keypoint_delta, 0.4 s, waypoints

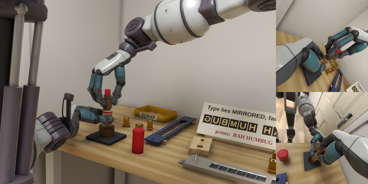R -89 231 974, 0 100 0, -91 0 -41, 19, tips 22 39 153, 34 79 154, 9 77 154. L -97 289 968, 82 17 54, 55 -1 -84, 27, tips 21 -33 153, 29 -80 155, 6 -81 154. Base. Camera 366, 1 20 98, 100 -5 0

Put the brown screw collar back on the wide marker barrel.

R499501499490500485513500516t503524492i498486496m500492497 L500500500492500512509500487t502475493i500520494m501511497 B500500500
